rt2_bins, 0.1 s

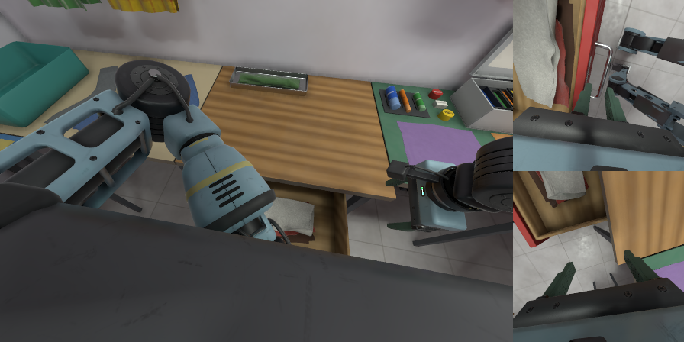R 383 -275 860, 18 -1 -98, 98 -3 18, 90. L 211 -5 763, 6 1 -100, -100 1 -6, 25. Base. Head 10 60. Camera 197 11 1240, 49 9 -87, 17 -98 0

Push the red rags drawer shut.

0 130 124 130 128 126 129 24 126 127 123 128 126 128 197 128 128 128 128 128
